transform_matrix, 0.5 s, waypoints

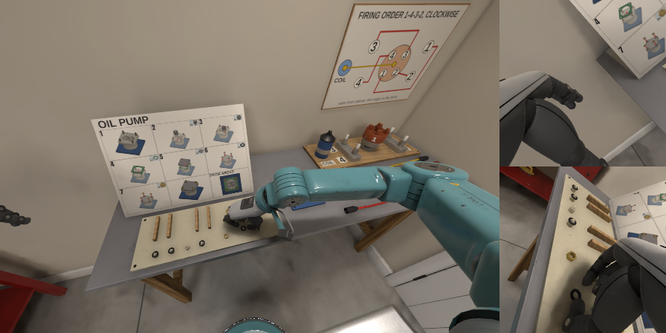R 397 -58 2, 0 0 -100, 42 91 0, 12, tips 17 28 106, 17 66 108, 6 43 74. L 398 410 151, 0 0 -100, -100 0 0, 96, tips 15 12 123, 21 -106 124, 4 -106 125. Base. Head -14 44. Camera 170 -20 480, 69 -18 -70, -25 -97 0
right matrix: -0.908 0.419 -0.002 0.397 0.419 0.908 0.001 -0.058 0.003 0.000 -1.000 0.002; gripper: 0.012; thumb: 0.017 0.028 0.106; index: 0.017 0.066 0.108; middle: 0.006 0.043 0.074
left matrix: 0.001 -1.000 0.000 0.398 -1.000 -0.001 0.000 0.410 0.000 0.000 -1.000 0.151; gripper: 0.096; thumb: 0.015 0.012 0.123; index: 0.021 -0.106 0.124; middle: 0.004 -0.106 0.125
base: 0.000 0.000 0.000
head: -0.249 0.775

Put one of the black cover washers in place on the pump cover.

right matrix: -0.908 0.418 -0.001 0.397 0.418 0.908 0.002 -0.058 0.001 0.001 -1.000 -0.005; gripper: 0.005; thumb: 0.017 0.033 0.106; index: 0.017 0.061 0.107; middle: 0.006 0.043 0.075
